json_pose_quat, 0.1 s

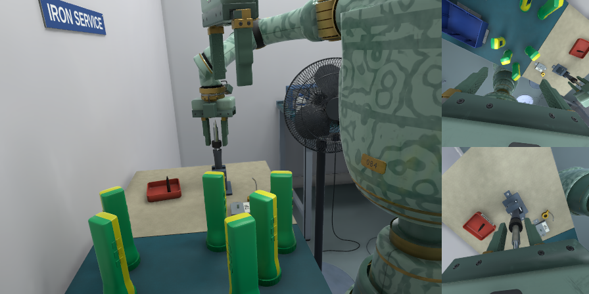R 353 -361 151, 0 0 -100, -84 54 0, 38. L 411 -26 359, 0 0 -100, 0 -100 0, 110. Base. Camera 564 434 400, -26 -92 -31, -95 29 -7
{"right": {"position": [0.353, -0.361, 0.151], "rotation": [0.000, -0.477, 0.879, -0.001], "gripper": 0.038}, "left": {"position": [0.411, -0.026, 0.359], "rotation": [0.000, -1.000, 0.000, 0.000], "gripper": 0.110}, "base": [0.000, 0.000, 0.000]}

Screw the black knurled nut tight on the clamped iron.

{"right": {"position": [0.352, -0.360, 0.146], "rotation": [0.001, -0.503, 0.864, -0.001]}, "left": {"position": [0.411, -0.026, 0.358]}}
